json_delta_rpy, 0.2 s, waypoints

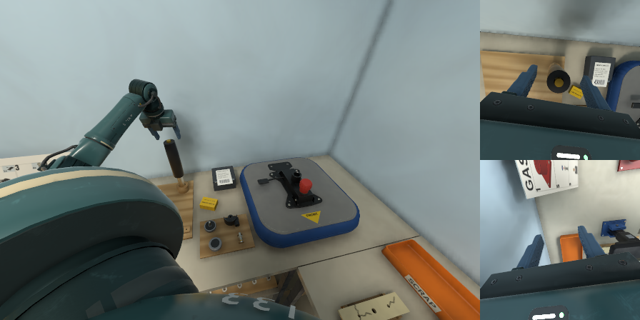R 465 -593 338, -1 0 -100, -85 53 1, 62. L 364 671 326, 26 23 -94, 68 -73 1, 78. Base. Head 40 37. Camera 96 56 648, 62 51 -60, 64 -77 0

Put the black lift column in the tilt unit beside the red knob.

{"right": {"position": {"x": 0.0, "y": 0.1, "z": -0.1}}, "left": {"position": {"x": -1.5, "y": -3.5, "z": -32.3}}, "base": {"forward": -0.1, "left": 0.0, "turn_left": 0.0}}
